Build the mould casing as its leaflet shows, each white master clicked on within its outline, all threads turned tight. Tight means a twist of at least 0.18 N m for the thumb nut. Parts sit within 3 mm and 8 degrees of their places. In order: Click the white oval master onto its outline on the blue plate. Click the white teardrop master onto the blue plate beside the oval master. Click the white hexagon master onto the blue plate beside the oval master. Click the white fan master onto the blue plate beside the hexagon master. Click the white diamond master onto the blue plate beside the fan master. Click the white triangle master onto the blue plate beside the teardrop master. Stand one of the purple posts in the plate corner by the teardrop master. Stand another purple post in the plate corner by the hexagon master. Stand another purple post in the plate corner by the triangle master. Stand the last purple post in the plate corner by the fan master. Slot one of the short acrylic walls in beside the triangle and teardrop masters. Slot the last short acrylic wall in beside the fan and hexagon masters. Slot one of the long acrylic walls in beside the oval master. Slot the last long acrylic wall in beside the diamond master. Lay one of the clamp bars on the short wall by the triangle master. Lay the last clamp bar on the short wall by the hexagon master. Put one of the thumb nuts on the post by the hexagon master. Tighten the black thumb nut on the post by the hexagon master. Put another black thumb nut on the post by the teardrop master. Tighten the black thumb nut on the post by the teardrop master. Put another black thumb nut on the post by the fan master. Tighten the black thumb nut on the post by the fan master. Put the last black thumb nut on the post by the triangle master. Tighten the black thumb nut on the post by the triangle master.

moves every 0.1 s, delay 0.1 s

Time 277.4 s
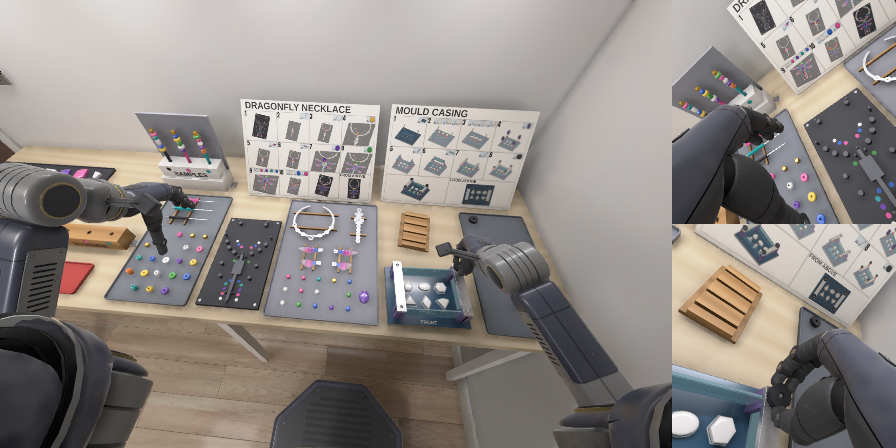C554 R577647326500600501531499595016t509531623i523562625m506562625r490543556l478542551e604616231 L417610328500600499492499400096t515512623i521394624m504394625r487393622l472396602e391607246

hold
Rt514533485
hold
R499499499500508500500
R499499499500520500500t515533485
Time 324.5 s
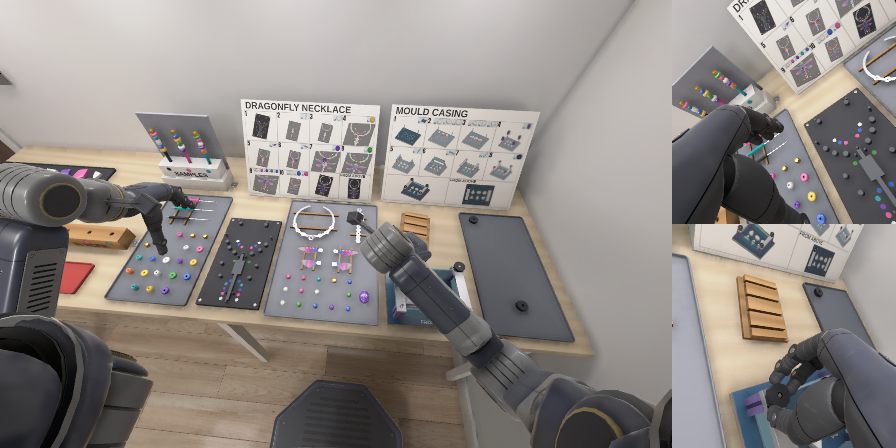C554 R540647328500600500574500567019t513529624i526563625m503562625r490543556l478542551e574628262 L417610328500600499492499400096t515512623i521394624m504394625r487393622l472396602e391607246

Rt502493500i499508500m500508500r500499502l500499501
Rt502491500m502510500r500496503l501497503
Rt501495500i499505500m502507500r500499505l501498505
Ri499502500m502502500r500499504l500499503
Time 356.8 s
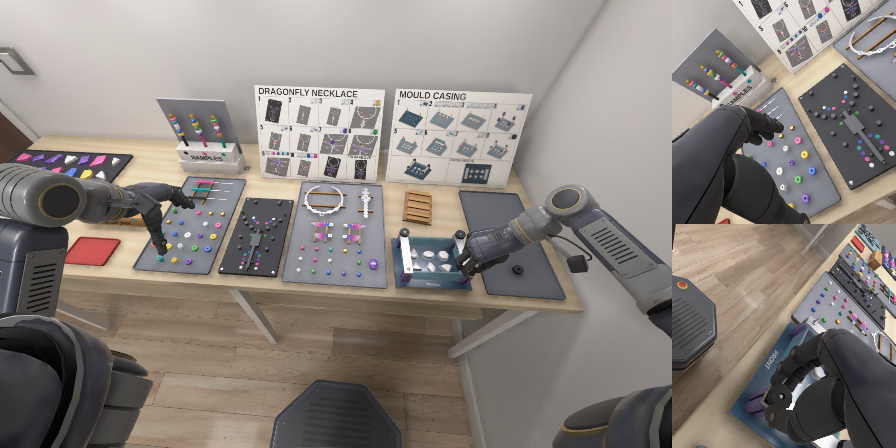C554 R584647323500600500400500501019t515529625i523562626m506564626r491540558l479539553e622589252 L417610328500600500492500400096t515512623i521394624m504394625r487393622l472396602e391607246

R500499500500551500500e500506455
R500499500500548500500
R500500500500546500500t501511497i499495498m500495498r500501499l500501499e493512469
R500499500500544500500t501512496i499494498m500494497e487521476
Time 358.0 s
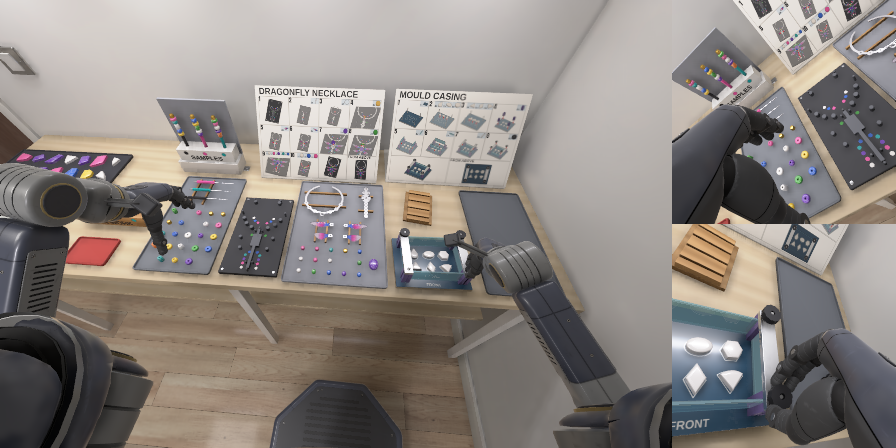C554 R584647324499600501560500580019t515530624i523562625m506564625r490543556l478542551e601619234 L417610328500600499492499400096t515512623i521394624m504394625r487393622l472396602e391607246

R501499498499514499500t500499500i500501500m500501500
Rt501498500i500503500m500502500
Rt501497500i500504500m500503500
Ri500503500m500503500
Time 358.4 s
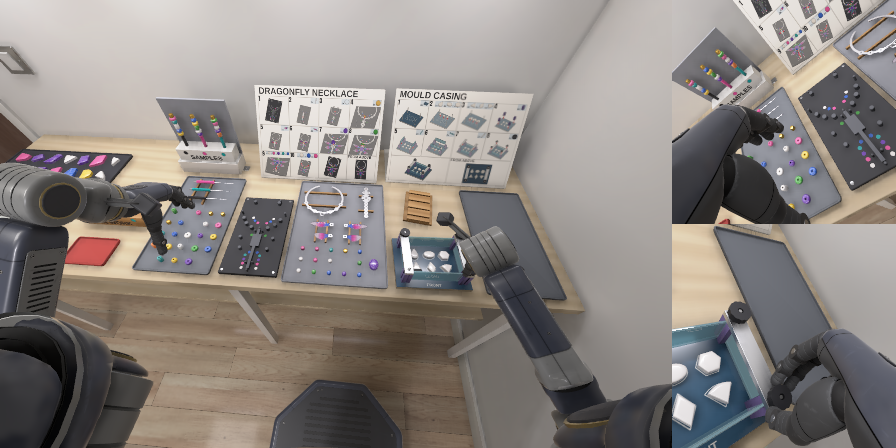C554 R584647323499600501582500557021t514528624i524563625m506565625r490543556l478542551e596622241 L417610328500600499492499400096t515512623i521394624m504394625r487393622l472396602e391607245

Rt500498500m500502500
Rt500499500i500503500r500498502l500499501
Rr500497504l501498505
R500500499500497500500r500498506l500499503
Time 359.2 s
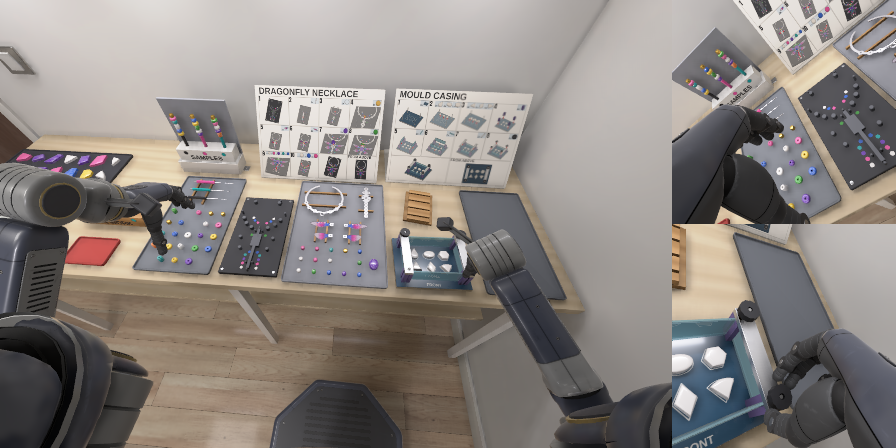C554 R584647324500600500572500570028t515525624i524569625m506568625r490540562l479539557e598621238 L417610328500600499492499400096t515512623i521394624m504394625r487393622l472396602e391607246

R500500497501449501500r500500502
R500500497501449501500r500500502l501500501
R501499498501452501500r500500502
R501499499500455501500
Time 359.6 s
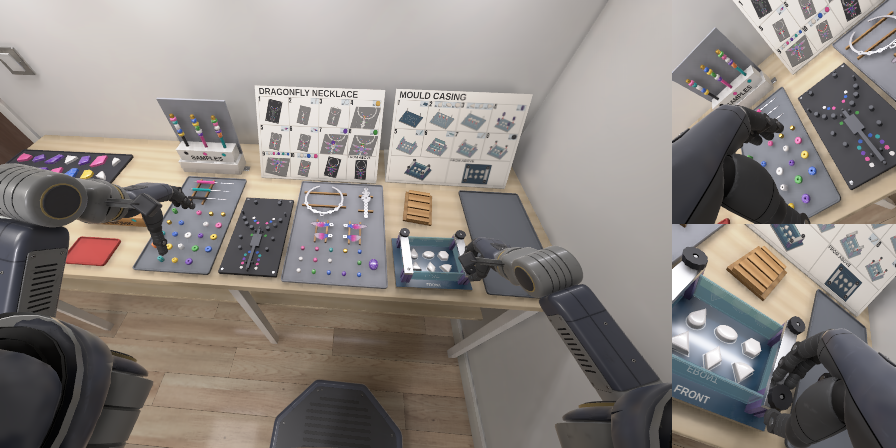C554 R584647324500600499506501600028t515525624i524569625m506568625r490540564l479539559e612608226 L417611328500600500492500400096t515512623i521394624m504394625r487393622l472396602e391607246

R501499499500457501500
R501499500501457501500
R500498500501456501500
R500498499501453501500
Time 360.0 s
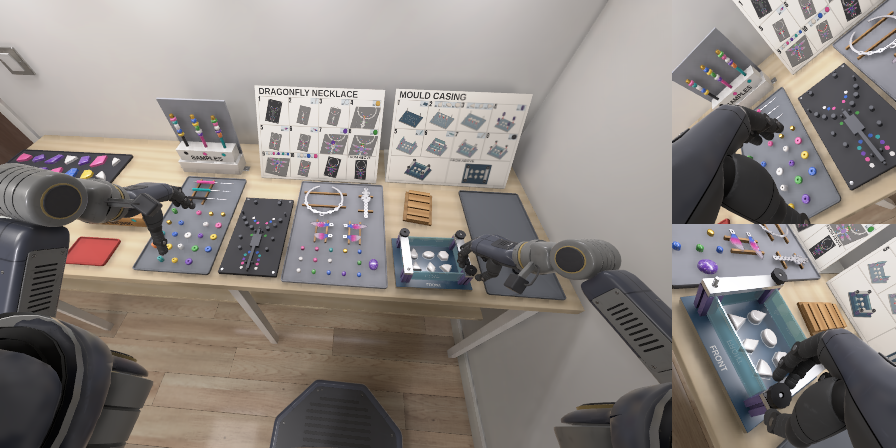C554 R584647323501600499442501582028t515525624i524569625m506568625r490540566l479539559e621593229 L417611328500600499492499400096t515512623i521394624m504394625r487393622l472396602e391607246

R500499499501451501500
R500500500501449501500e501490548
R500500500500449500500
R500499499500449499500
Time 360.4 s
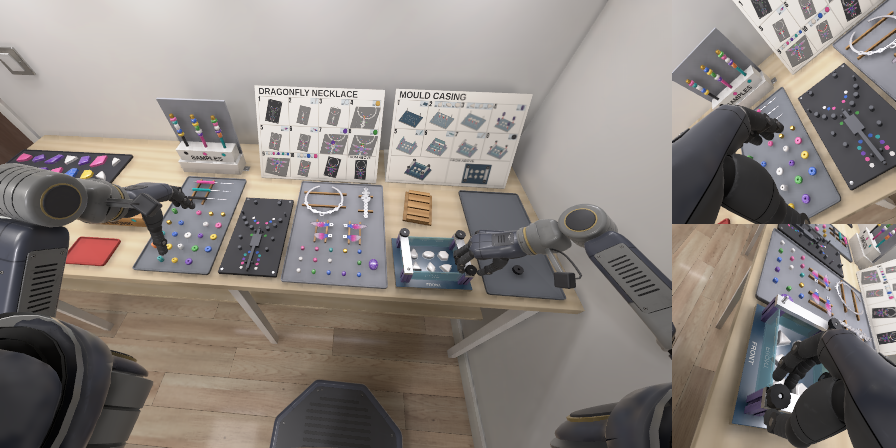C554 R584647323499600500402499522028t515525624i524569625m506568625r490540566l479539559e622590246 L417610328500600500492500400096t515512623i521394624m504394625r487393622l472396602e391607246

R500499499501449500500e490484551
R500500499500449500500
R500500499500449499500
R500500499501449499500e482486540
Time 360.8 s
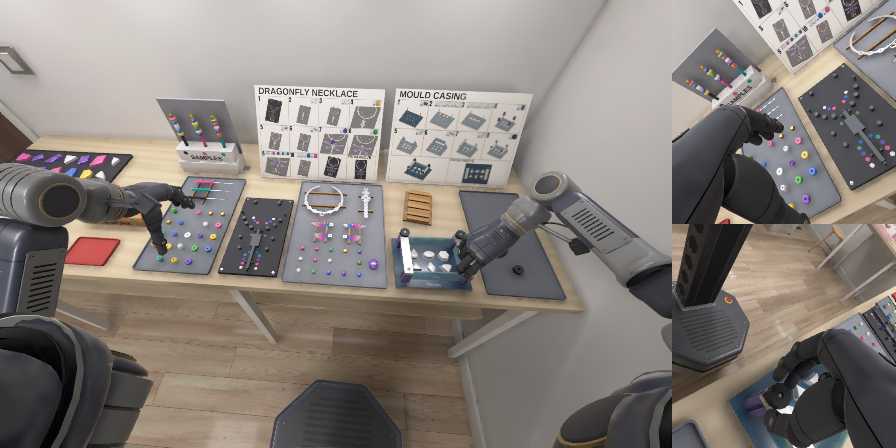C554 R585647323499600500415499447028t515525624i524569625m506568625r490540566l479539559e618584267 L417610328500600499492500400096t515512623i521394624m504394625r487393622l472396602e391607245

R500499499500460500500
R500499499500481500500
R501500499
hold
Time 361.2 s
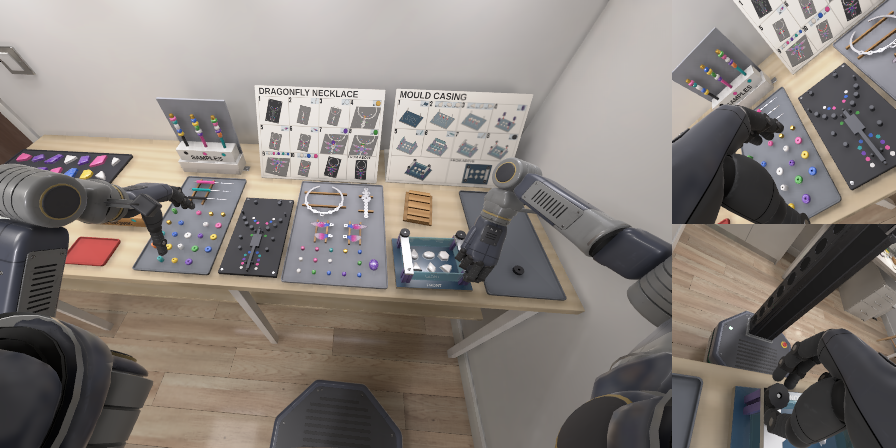C554 R585647323499600500456499410028t515525624i524569625m506568625r490540566l479539559e613580278 L417611328500600499492499400096t515512623i521394624m504394625r487393622l472396602e391607245

Rt500505500i500496500m500495500
hold
Rt500505500i500496500m500495500
Rt500499500i500496500m501500500
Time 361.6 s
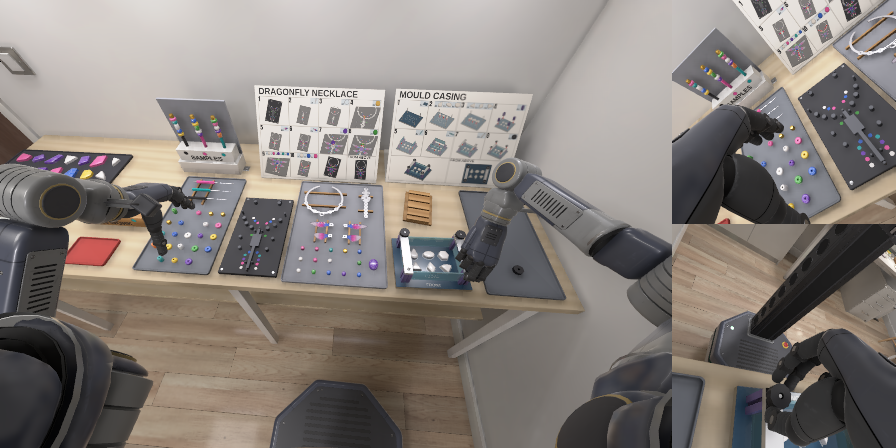C554 R585647323499600500456500410023t515528624i524566625m506565625r490540566l479539559e613580278 L417611328500600499492500400096t515512623i521394624m504394625r487393622l472396602e391607245

Rt500504499i500499500m500498499
Rt501509497i499497499m500495498r500500498l500500498
Rt501514496i499496498m499493497r500500497
Rl501500497
R499499499500512500500i500495499r500500497
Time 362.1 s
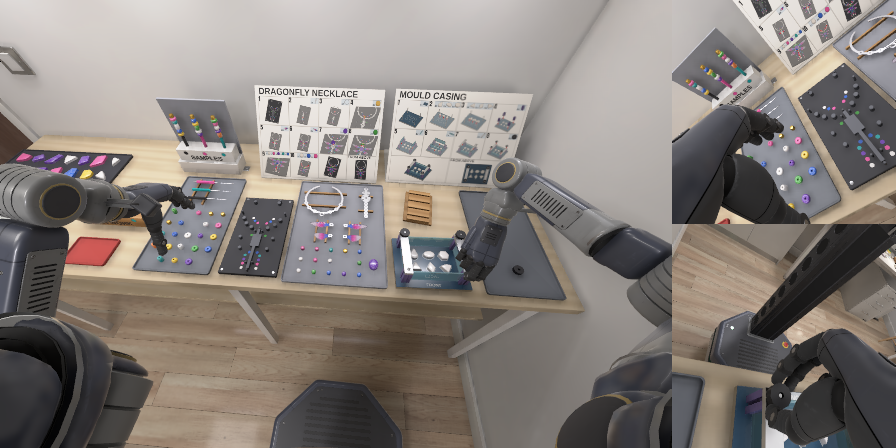C554 R585647323499600500456500410019t515530624i523564625m506564625r490540564l479539558e613580278 L417611328500600499492499400096t515512623i521394624m504394625r487393622l472396602e391607245

R499499498500533500500r500500497l501500497e511508480
R499499498500548500500i499495499
R499499498500553500500r500500497l500500498e516516459
R499499498500553500500l500500498e515514453
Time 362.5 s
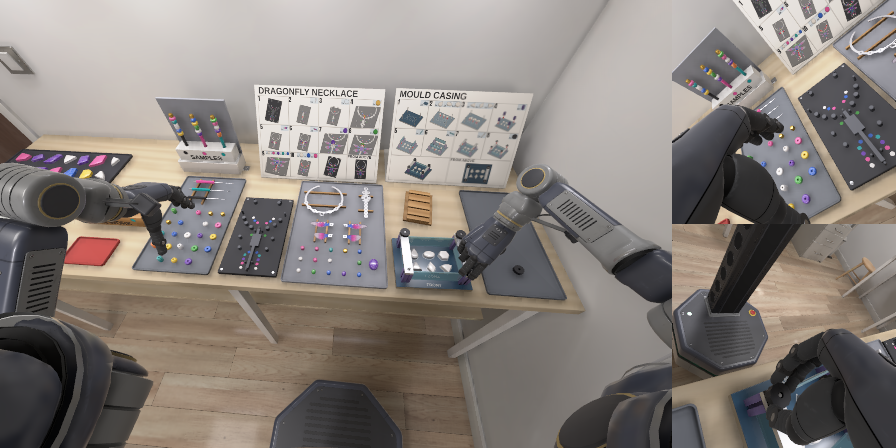C554 R585647323500600500422500437019t514530624i524563625m506564625r491540561l479539555e617583270 L417610328500600499492499400096t515512623i521394624m504394625r487393622l472396602e391607245

R499499499500553500500r500501497l500500498
R499499499500553501500e507514448
R499499499500553501500
R499499500500552500500t502512497r499501499l500501499e500510452
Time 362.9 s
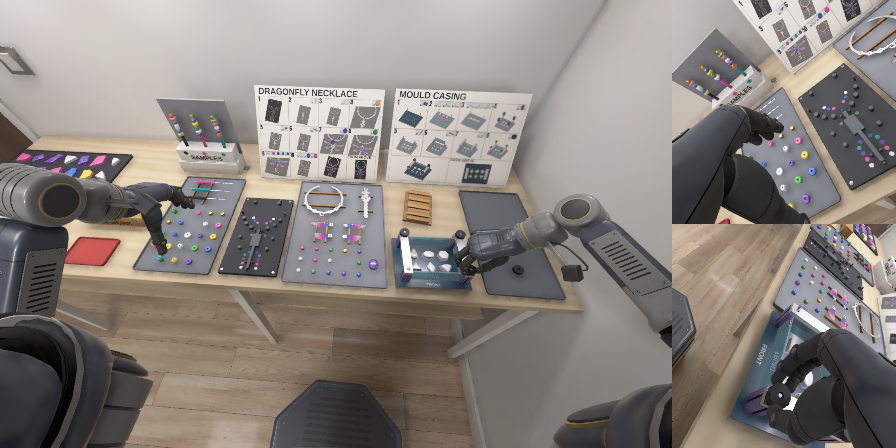C554 R584647323500600499403500523019t514530624i524563625m505564625r491541558l479539553e622590248 L417610328500600499492499400096t515512623i521394624m504394625r487393622l472396602e391607246

R499499500500549500500
R499499500500546500500
R499499500500544500500r500501499l500501499e489516474
R499499500500543500500
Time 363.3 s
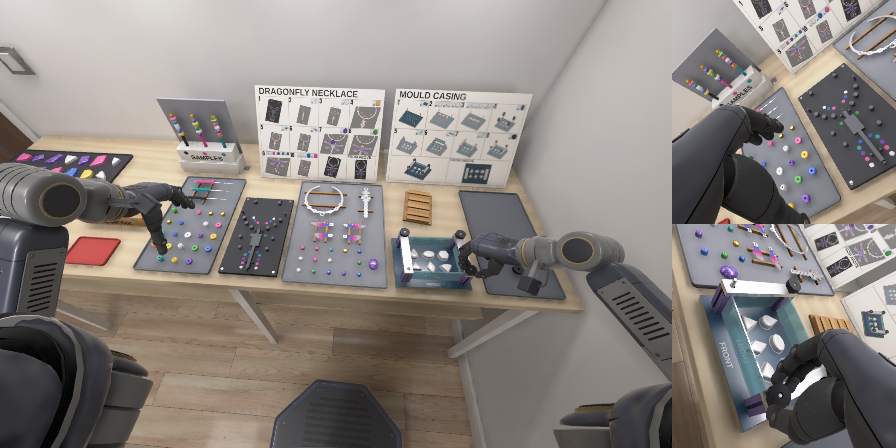C554 R584647323500600499443501582019t514530624i524563625m505564625r490541557l479540552e622593231 L417610328500600499492500400096t515512623i521394624m504394625r487393622l472396602e391607246

R498499500500544500500e481528489
R499500500500546500500
R499499501500548500500
R500499501500551499500
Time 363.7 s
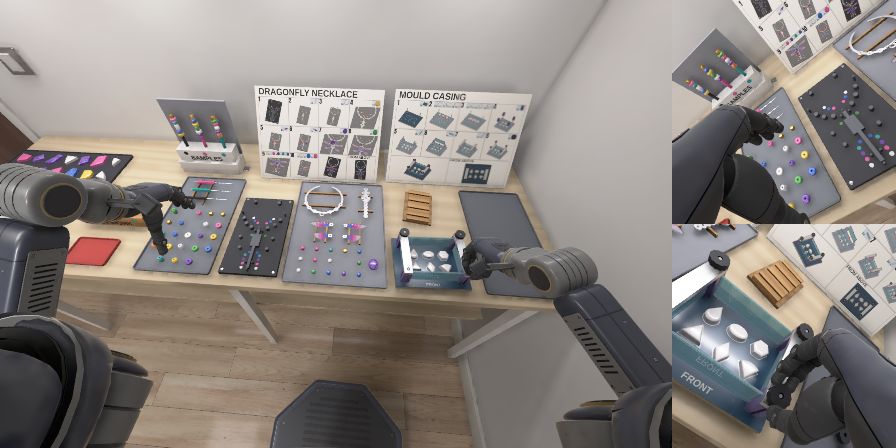C554 R584647324499600500507500600019t514530624i523563625m505563625r490542556l478541551e613606225 L417611328500600499492499400096t515512623i521394624m504394625r487393622l472396602e391607246

R500499501499553499500e467536534
R500499501499554500500
R500500500499544499500t502508498i500498499m500497499r500501500e477517540
R500500499499523499500t501501500i500501500m500499500r500500499
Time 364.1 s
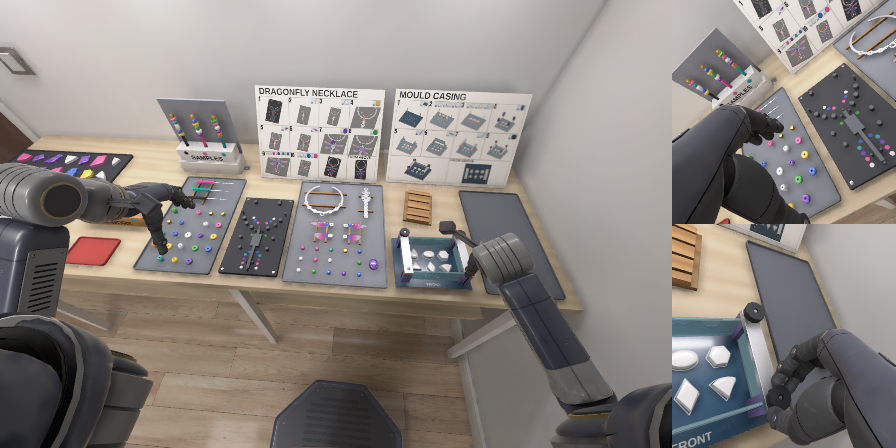C554 R584647324499600501575500566019t512529624i523562625m505563625r490542556l478541551e598621237 L417610328500600499492499400096t515512623i521394624m504394625r487393622l472396602e391607246

Rt501499500i500502500m500501500r500499500
Rt501498500i500503501m500503500r500499500
Rt501497499i500504500m500503499
Rt501498500i500503500r500501500
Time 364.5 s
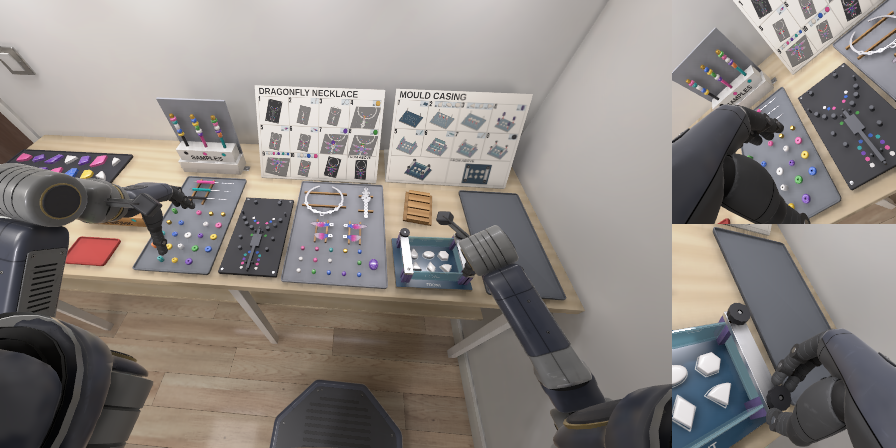C554 R584647324500600501583500556024t513527624i523564625m505566625r490541556l478541551e596623242 L417610328500600500492500400096t515512623i521394624m504394625r487393622l472396602e391607246

Rm500501500r500500501l500499501
R500500499500491500500t501499500i500502500m500501500r500500504l501498503
R500500498500473500500t501500500m501501501r500499507l500499505e514492476
R501500498500460500500t501500500
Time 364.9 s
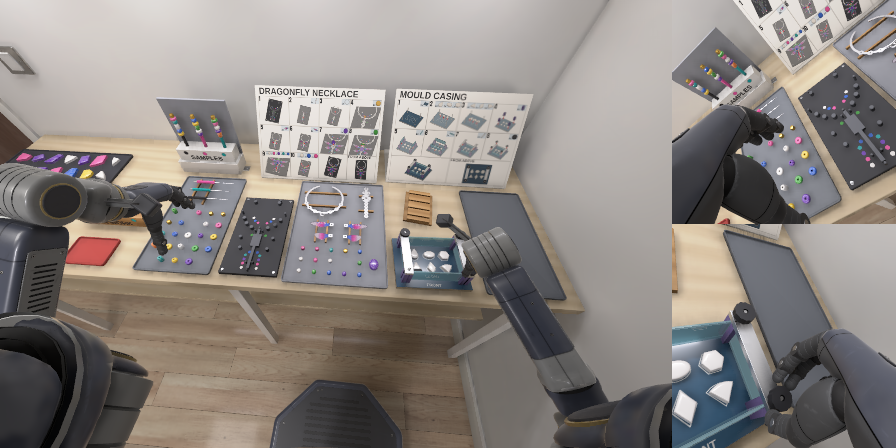C554 R584647324500600500576500565028t514525624i523567625m505567625r490541558l479540553e596622241 L417611328500600499492499400096t515512623i521394624m504394625r487393622l472396602e391607245

R501499498500455500500t501500500l500500502
R500499498500454500500r500500502l500500502e530469472
R499500498500454501500i500501501r500500502
R500500498500454501500m500501500l500500502
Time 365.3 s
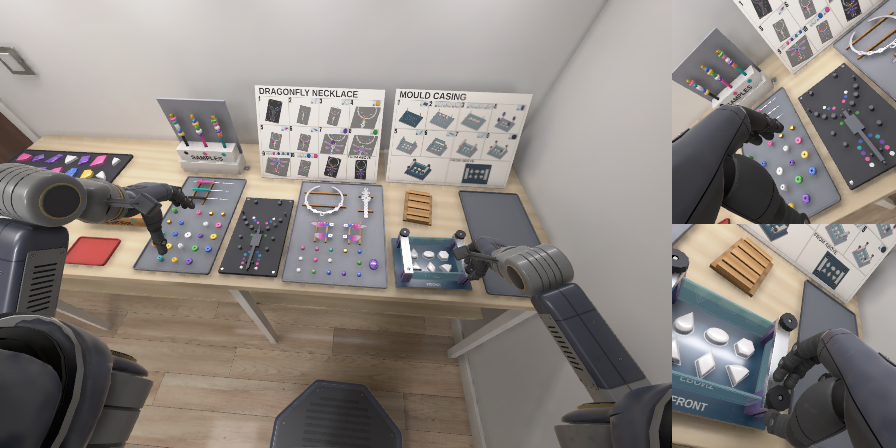C554 R584647324501600499527501596028t515525624i523568625m506568625r490541563l478540556e607613228 L417610328500600500492500400096t515512623i521394624m504394625r487393622l472396602e391607246

R501500498501455501500r500500502
R501499499501464501500l501500502
R501498500501481501500
R500498500501494501500
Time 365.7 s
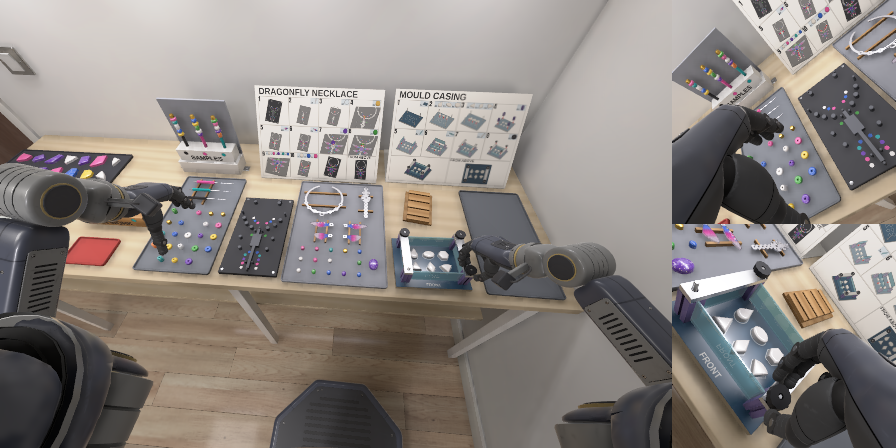C554 R584647323500600499461501592029t515525624i523569626m506569625r490541566l479540559e619597226 L417611328500600499492499400096t515512623i521394624m504394625r487393622l472396602e391607246

hold
Rt500504500i500494500m500495500
hold
R500500499t500504500i500494500m500495500
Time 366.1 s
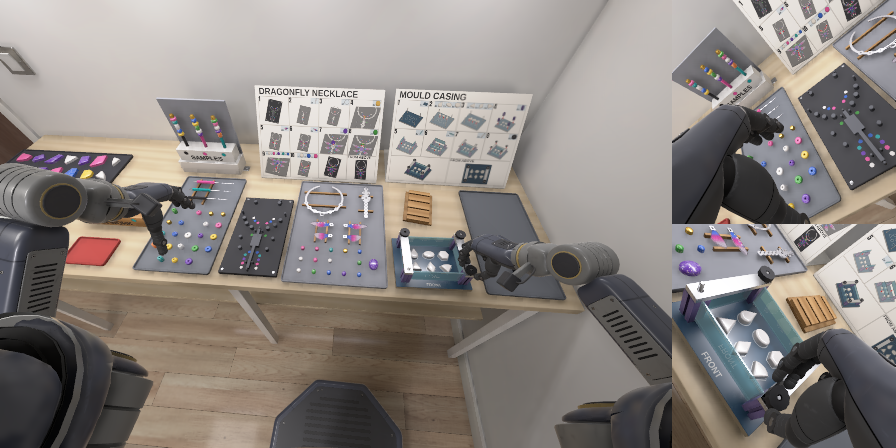C554 R584647324500600500459500591026t515526624i523566626m506567625r490541566l479540559e620596226 L417611328500600499492500400096t515512623i521394624m504394625r487393622l472396602e391607246

Rt500501500i500498500m500499500
Rt501506499i500497499m500499499r500500499l500500499
Rt501511497i500495498m500497498r500500497l500500497
R500500499500507500500t501513497i499495498m500495498
R500500499499524500500t501514496i499494498m500494498r500500497
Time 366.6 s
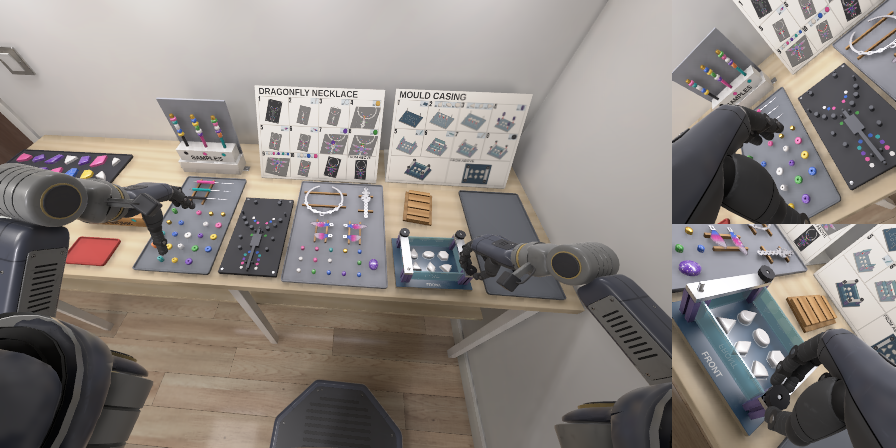C554 R584647323500600500461500592020t515528624i524562625m506563625r490541564l479540557e620596226 L417611328500600499492499400096t515512623i521394624m504394625r487393622l472396602e391607246

R499500499499537500500t501513497r499500497l501501498
R499500500500543499500l501501498
R500500500500546499500t502512497r500500497l500501498
R500499500500546500500t503512497l500500498
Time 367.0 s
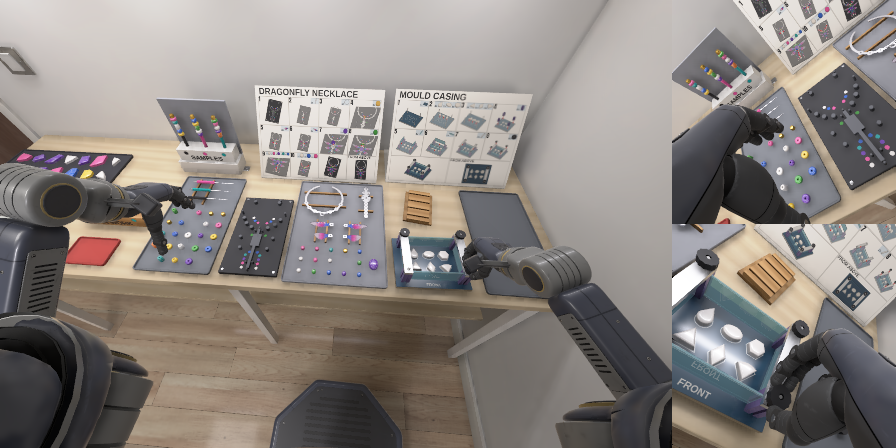C554 R584647324500600499515501599019t514529624i524562625m507564625r490541561l479541555e613606226 L417611328500600499492500400096t515512623i521394624m504394625r487393622l472396602e391607246

R500500500500546500500m499494498r500501497l500500498e472531531
R501500500500546499500
R500500500499540499500t502508498i499496499m500496499r500500499
R500500499499523500500t500502500i500499500m500499500r500499501l500500501
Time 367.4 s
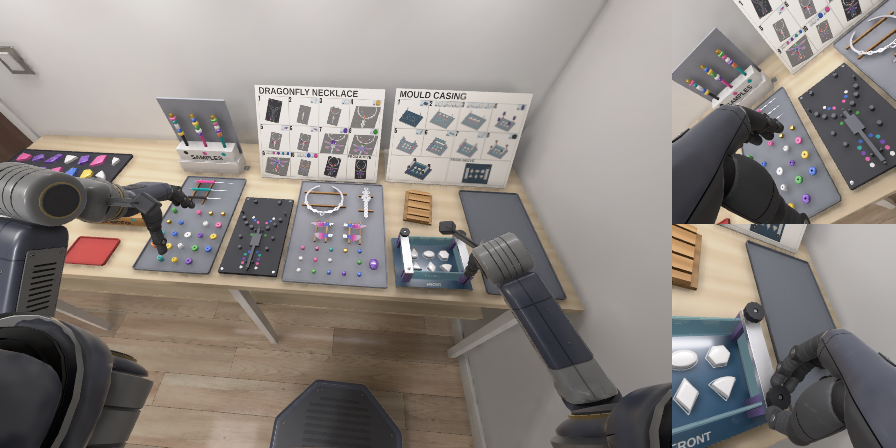C554 R584646324500600500575500567019t514529624i524561625m506563625r490541558l479541553e600620237 L417610328500600500492500400096t515512623i521394624m504394625r487393622l472396602e391607246

Rt500499500i500501500m501501500
Rt500498500i500503500m500503500
Rt500497500i500504500m500504500
hold
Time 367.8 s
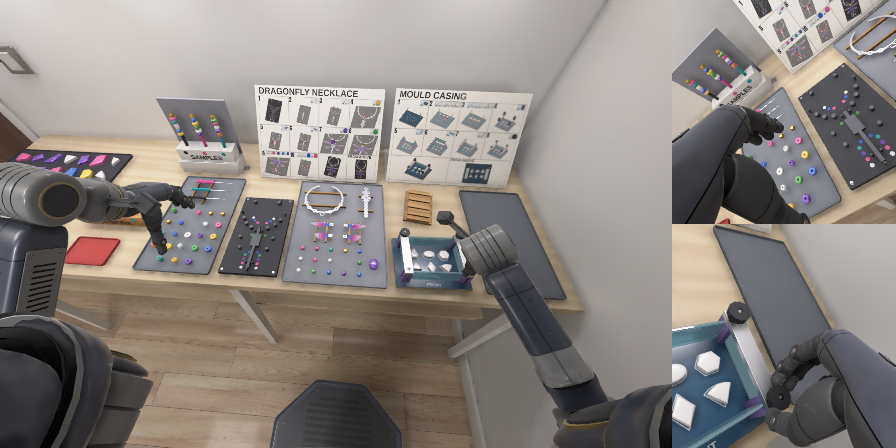C554 R584646324499600500583500556024t514527624i524564625m507566625r490540559l478541554e596622242 L417610328500600499492500400096t515512623i521394624m504394625r487393622l472396602e391607246

Ri500503500r500500502l500500501
Rt501500500i500502500l500500502
Ri500502500
R500499499500485500500r500500502l500500502e509494487
R500499499500465500500t501500500r500500502e521485470
